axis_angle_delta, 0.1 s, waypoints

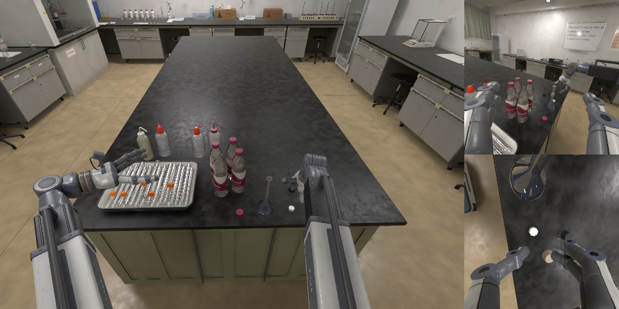R 664 -287 137, 31 -1 -95, 95 3 31, 33, tips 0 -28 145, 12 22 146, -12 22 146. L 571 251 391, 48 -88 -7, -87 -48 7, 126, tips 0 75 145, 12 -74 147, -12 -74 147. Camera 47 -2 862, 77 -2 -64, -2 -100 0

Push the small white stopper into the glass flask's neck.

right position: 0.6 -0.1 -2.5; rotation: -0.14 0.58 0.80 5.7; gripper: 3.2; thumb: 0.0 0.1 0.1; index: 0.0 0.4 0.1; middle: 0.0 0.4 0.1
left position: 0.0 0.0 0.0; rotation: -0.13 -0.94 -0.30 0.1
